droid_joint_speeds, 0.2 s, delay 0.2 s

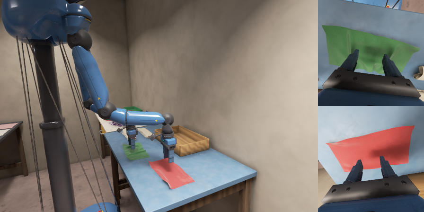R joints 18 10 75 0 -85 -20, 472 -344 82, 0 0 -100, -4 100 0, 51. L joints -35 -2 83 0 -81 35, 348 24 46, -1 0 -100, 0 100 0, 70. Torso joints 837. Base. Camera 92 -1197 541, 36 92 -17, 93 -37 -4

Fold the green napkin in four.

[0.00, 0.01, -0.01, 0.00, 0.00, 0.00, 0.46, -0.05, -0.09, 0.17, 0.00, -0.07, 0.05, 0.15, 0.000, 0.000, 0.000, 0.00]
